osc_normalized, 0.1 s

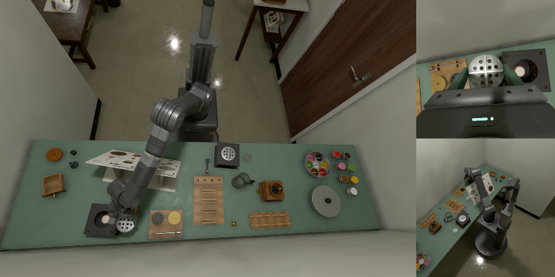R 702 -366 972, 54 -5 -84, -10 -99 -1, 80. Base. Camera 688 -121 2003, -37 15 -92, 4 99 14

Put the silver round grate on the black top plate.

[-0.015, -0.146, -0.044, 0.004, 0.004, -0.009, -0.26, 0.000, 0.000, 0.000]
